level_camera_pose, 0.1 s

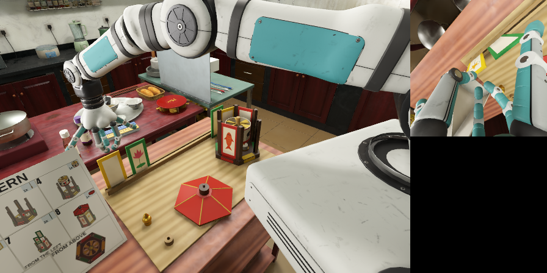R -340 437 608, 1 100 0, 62 0 -78, 22, tips 0 -19 147, 109 -35 133, 11 15 147, -11 16 147, -112 -36 130. Base. Camera 642, -2 56 83, 100 3 0
R415609402501600500562500422022t500500500i500500500m500500500r500500500l500500500 B500500500

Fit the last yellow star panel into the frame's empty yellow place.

R412611400500600500568500427022i504499496m501501500r499500500
